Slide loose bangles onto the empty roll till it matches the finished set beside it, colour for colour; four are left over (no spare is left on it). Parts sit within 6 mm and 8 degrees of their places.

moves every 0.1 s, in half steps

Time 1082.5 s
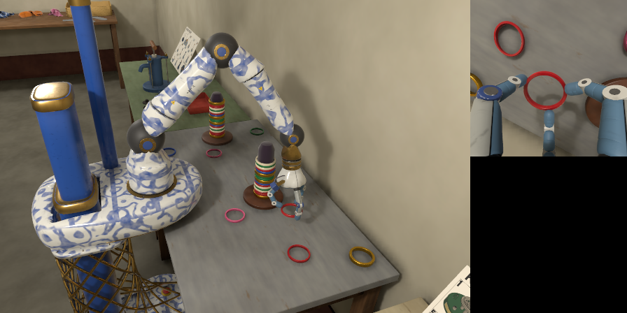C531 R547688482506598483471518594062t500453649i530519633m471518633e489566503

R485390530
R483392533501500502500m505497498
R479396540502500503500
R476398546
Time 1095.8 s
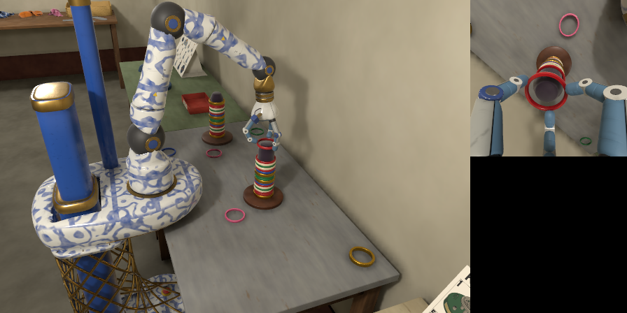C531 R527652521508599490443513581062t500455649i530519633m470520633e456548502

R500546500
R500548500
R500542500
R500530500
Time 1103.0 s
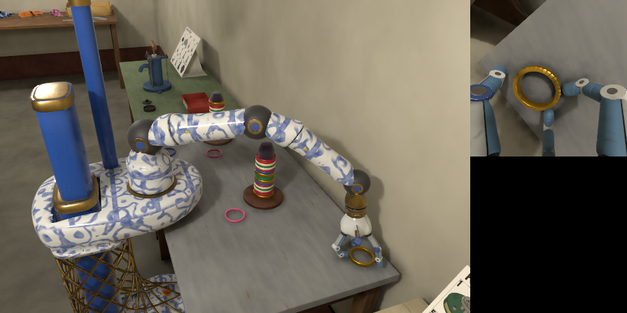C531 R594708449513598488428518567079t500421646i528516633m472516633e516610477

hold
hold
hold
Rt500513503
Rt500518504
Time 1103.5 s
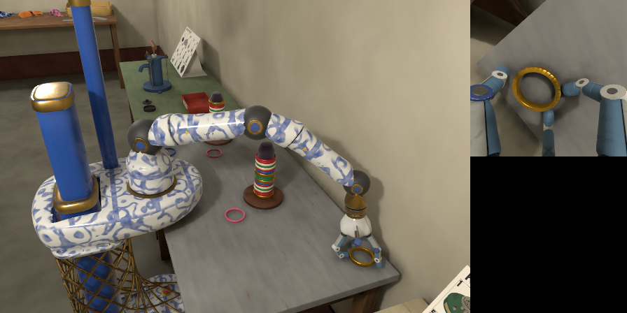C531 R594709449513598488428518567074t500428648i528516633m472516633e516610477

Rt500518504
Rt500518502
Rt500518501
Rt500518501
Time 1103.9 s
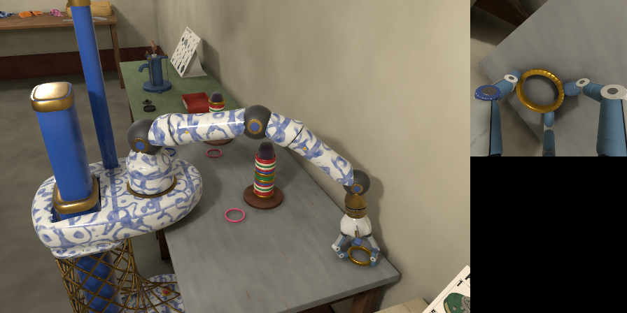C531 R594708449514598487428519567066t500443651i528516633m471518633e515610477

Rt500517500
Rt500514500m502497499
Ri498499499m503496498
hold
hold
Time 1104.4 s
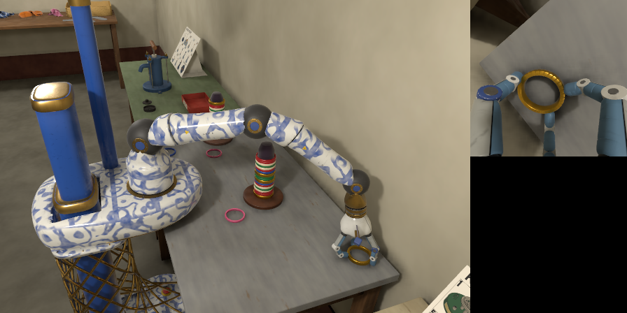C531 R594708449514598487428519567066t500445651i528517633m470519633e515609477

R492484510t500512500
R483464519
R470440532
R458426543
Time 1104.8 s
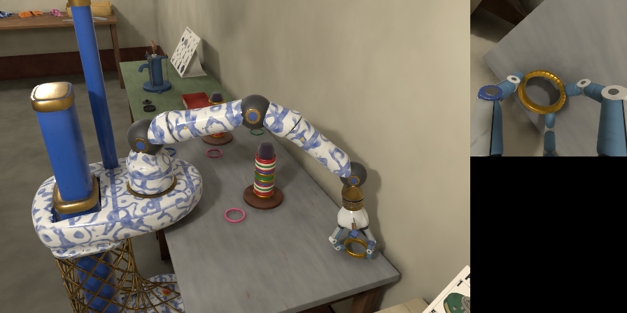C531 R592703452514598487428519567065t500447651i528518633m470520633e513600480

R452418553
R448418558
R446420557
R444422558e445422544
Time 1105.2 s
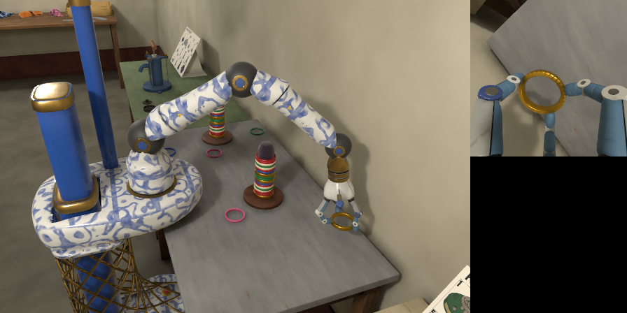C531 R580685464514598488428519567065t500447651i528518633m470520633e503580487

R443424561
R442426564
R440430563
R440432563
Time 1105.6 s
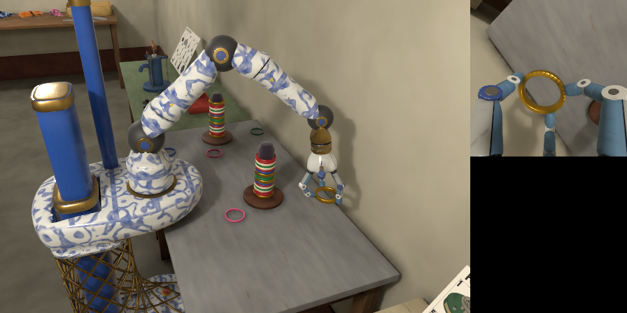C531 R568669477514598488428519567065t500447651i528518633m470520633e490566495

R439432566
R438434569
R437438570
R435442571
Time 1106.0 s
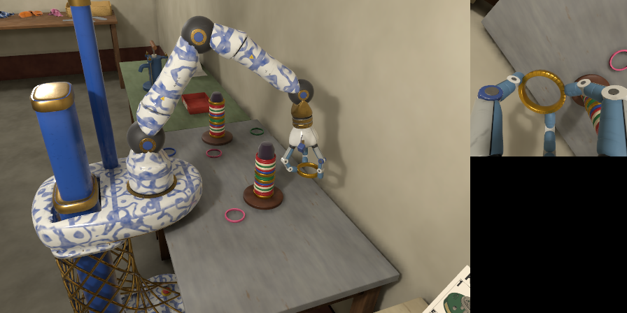C531 R555656491514598488428519567065t500447651i528518633m470520633e474555499

R433446572
R431450573
R429458576
R428468579
